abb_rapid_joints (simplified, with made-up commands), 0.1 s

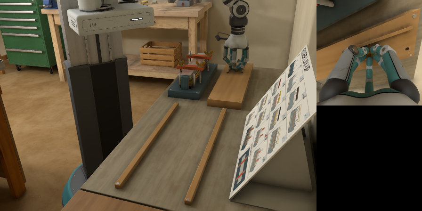R joints -64 55 87 0 37 5, 319 535 22, 0 0 -100, 51 86 1, 18, tips 0 -15 147, 16 -5 147, 10 14 147, -10 15 147, -16 -5 147. Torso joints 815. Camera 1382 -328 491, -82 37 -44, 43 90 -5
MoveAbsJ [-64.1,55.1,87.2,-0.1,37.2,5.1], v10, fine, tool0;
g_MoveTo 17.8;
Set_thumb [0.0,-14.9,146.8];
Set_index [16.0,-4.9,147.0];
Set_middle [10.4,14.3,146.8];
Set_ring [-10.5,14.8,146.6];
Set_little [-15.9,-4.9,147.0];
Set_torso [814.5];

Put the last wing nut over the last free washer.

g_MoveTo 9.2;
Set_thumb [0.0,-9.9,146.8];
Set_index [10.0,-2.9,147.0];
Set_middle [7.4,10.3,146.8];
Set_ring [-7.5,10.8,146.6];
Set_little [-9.9,-2.9,147.0];
